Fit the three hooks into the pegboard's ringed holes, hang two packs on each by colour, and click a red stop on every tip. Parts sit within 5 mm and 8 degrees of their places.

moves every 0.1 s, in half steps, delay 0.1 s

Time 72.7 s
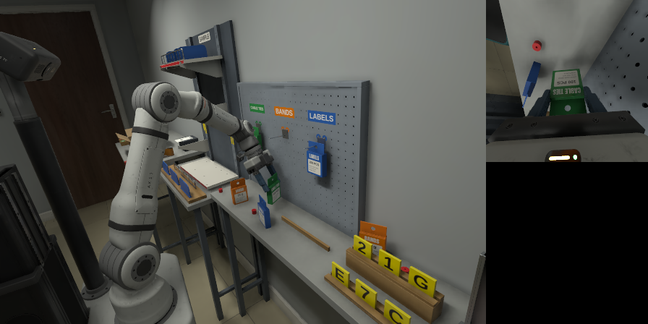C521 R512610473540588475558497581063e441517419

R436420560507428498500
R439424567503428497500
R442424573499428496500
R447426581496428494500
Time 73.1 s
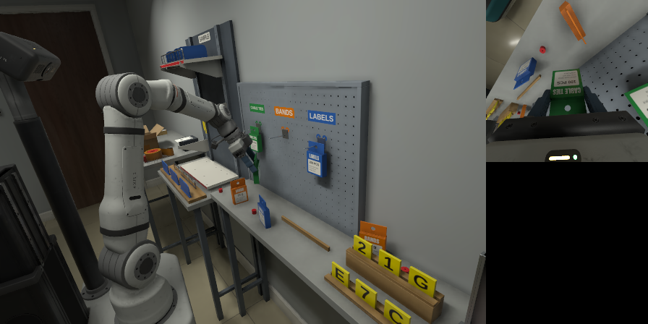C521 R498593485548588503510492599063e429511407

R453428583494432494500
R466438577492442493500
R481450565493454495500
R496468547496472499500
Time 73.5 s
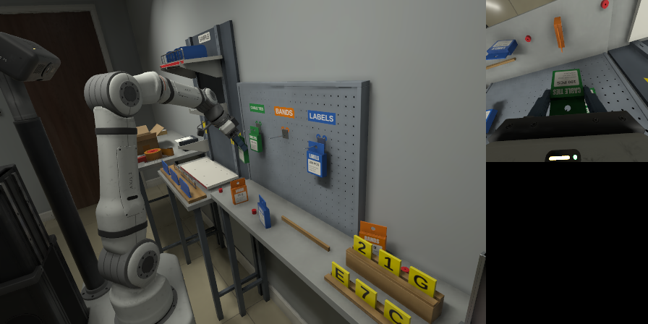C521 R488576504546586523458498591063e426511407

R507482528498486499500
R509494512
hold
hold
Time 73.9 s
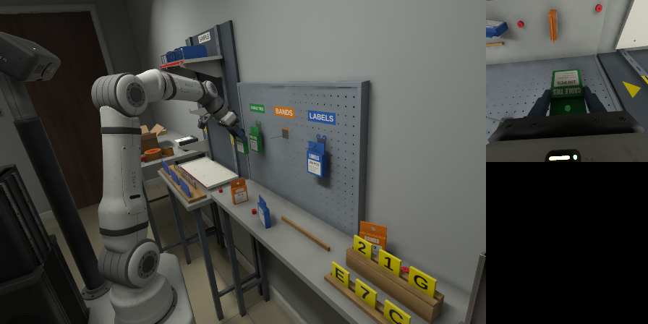C521 R488573509544586526449500586063e427511409

hold
R510500508
R521502514
R531504520
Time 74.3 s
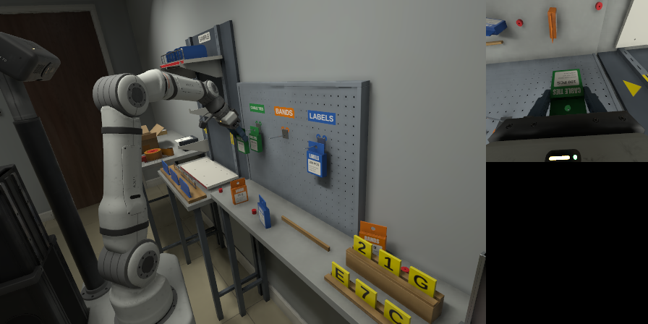C521 R490573510544586526450500586063e428512411

R535502521
R530502517
R521506512
R512504507
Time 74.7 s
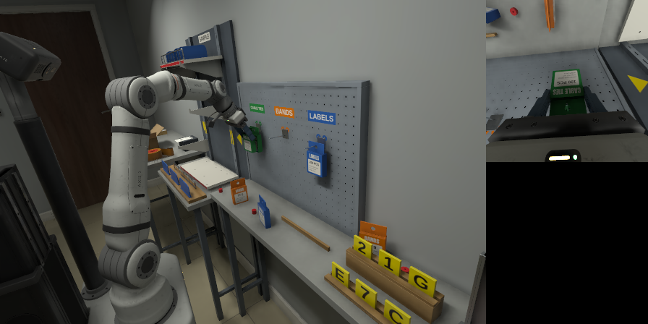C521 R496574514544586526450500586063e431514415

R509502505
hold
hold
hold
